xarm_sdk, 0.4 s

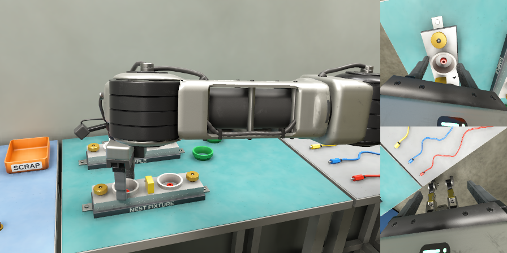R 388 -110 279, 0 0 -100, 0 -100 0, 110. L 223 602 48, 0 0 -100, 100 0 0, 68. Base. Camera -422 438 491, 91 4 -41, 6 -100 4
right.set_servo_cartesian([388.2, -110.0, 279.0, -180.0, 0.0, 0.0])
right.set_gripper_position(850)
left.set_servo_cartesian([222.6, 602.4, 47.8, -179.8, -0.1, 89.9])
left.set_gripper_position(528)
base.move(0.0, 0.0, 0.0)

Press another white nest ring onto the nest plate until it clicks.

right.set_servo_cartesian([388.2, -110.1, 278.9, -180.0, 0.0, 0.0])
left.set_servo_cartesian([222.6, 602.5, 59.0, -179.9, -0.1, 89.8])
base.move(-0.1, 0.0, 0.0)
